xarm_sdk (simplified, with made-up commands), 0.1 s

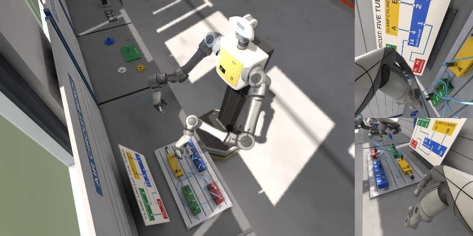R 597 -65 174, -36 41 -84, 75 66 0, 15, tips 16 29 122, 17 73 124, 7 47 80, -11 43 71. L 696 339 225, 8 70 -71, -99 12 0, 15, tips 16 -29 122, 18 -73 123, 7 -47 80, -11 -43 72. Base. Camera 987 720 1406, -29 -46 -84, -85 52 0
right.set_servo_cartesian([596.5, -64.9, 173.7, 179.8, -33.0, 131.4])
right.set_gripper_position(119)
right.move_thumb(16.1, 29.0, 122.4)
right.move_index(17.5, 72.8, 123.9)
right.move_middle(6.9, 46.6, 79.9)
right.move_ring(-10.7, 43.4, 71.4)
left.set_servo_cartesian([695.6, 338.7, 225.5, 179.9, 44.9, -96.8])
left.set_gripper_position(123)
left.move_thumb(16.1, -28.8, 121.9)
left.move_index(17.5, -72.8, 123.5)
left.move_middle(7.1, -47.2, 79.9)
left.move_ring(-10.8, -43.2, 71.7)
base.move(0.0, 0.0, 0.0)

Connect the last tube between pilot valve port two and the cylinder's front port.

right.set_servo_cartesian([596.4, -64.1, 173.7, 179.8, -33.0, 131.4])
right.set_gripper_position(122)
right.move_thumb(16.0, 29.2, 122.4)
right.move_index(17.2, 72.6, 123.8)
right.move_middle(6.9, 46.7, 80.1)
right.move_ring(-10.7, 43.4, 71.0)
left.set_servo_cartesian([695.4, 339.1, 225.7, 179.9, 44.9, -96.8])
left.set_gripper_position(127)
left.move_thumb(16.2, -29.0, 121.7)
left.move_index(17.5, -72.5, 123.4)
left.move_middle(7.1, -47.3, 80.0)
left.move_ring(-10.8, -43.2, 71.8)
base.move(-4.8, -56.5, -2.4)
